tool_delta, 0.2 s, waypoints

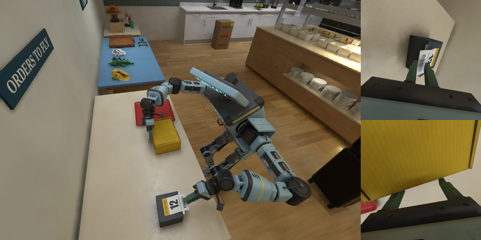R -162 818 743, 1 97 -25, 32 -24 -91, 88. L 74 804 315, -76 62 -19, -60 -78 -15, 18. Base. Camera 893, 3 68 73, 100 -5 0

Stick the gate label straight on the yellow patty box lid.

R499500501500500500500 L499512502499500500499 B500500500
